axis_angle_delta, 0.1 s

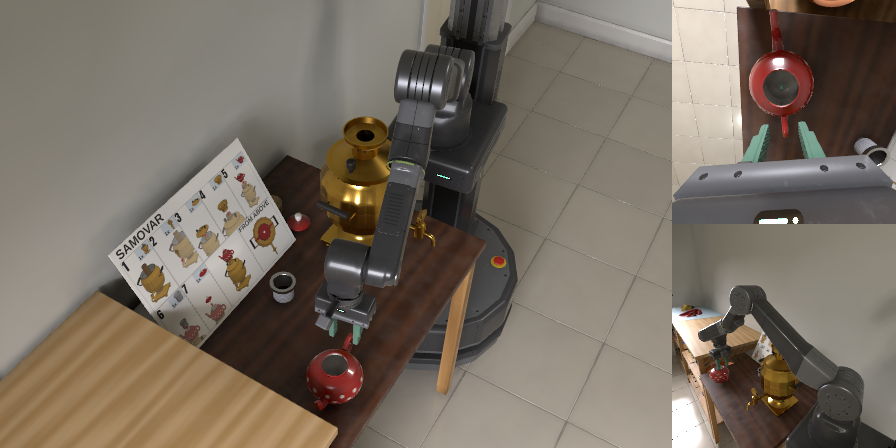R 728 49 127, 0 0 -100, 6 -100 0, 40. Camera 1564 436 1429, -62 -30 -73, -44 90 0

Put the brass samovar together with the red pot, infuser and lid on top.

position: -0.9 0.0 -1.7
